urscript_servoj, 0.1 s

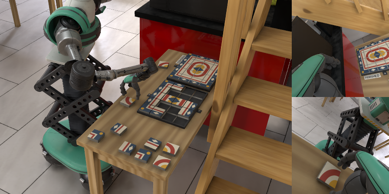R joints 70 64 -76 109 108 -96 -112, 348 -235 47, 1 0 -100, -91 41 -1, 62, tips 15 8 124, 24 85 126, 7 86 126, -10 40 65, -22 39 59. L joints 85 61 -33 114 72 -107 39, 478 275 382, 0 0 -100, -100 0 0, 96, tips 15 12 123, 21 -106 124, 4 -106 125, -13 -107 122, -28 -104 102. Torso joints 211. Camera 624 -1619 1081, -12 79 -60, 99 15 1
servoj([1.2267, 1.1117, -1.3322, 1.8949, 1.8821, -1.6711, -1.9597]) # right
rq_move(90) # right
set_thumb([0.015, 0.008, 0.124]) # right
set_index([0.024, 0.085, 0.126]) # right
set_middle([0.007, 0.086, 0.126]) # right
set_ring([-0.010, 0.040, 0.065]) # right
set_little([-0.022, 0.039, 0.059]) # right
servoj([1.4751, 1.0600, -0.5758, 1.9950, 1.2641, -1.8633, 0.6819]) # left
rq_move(0) # left
set_thumb([0.015, 0.012, 0.123]) # left
set_index([0.021, -0.106, 0.124]) # left
set_middle([0.004, -0.106, 0.125]) # left
set_ring([-0.013, -0.107, 0.122]) # left
set_little([-0.028, -0.104, 0.102]) # left
set_torso([0.211])

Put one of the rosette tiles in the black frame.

servoj([1.1970, 1.1678, -1.3369, 1.9331, 1.8776, -1.6498, -1.9767]) # right
rq_move(89) # right
set_thumb([0.015, 0.008, 0.125]) # right
set_ring([-0.010, 0.041, 0.065]) # right
set_little([-0.021, 0.039, 0.059]) # right
servoj([1.4753, 1.0594, -0.5770, 1.9940, 1.2623, -1.8631, 0.6807]) # left
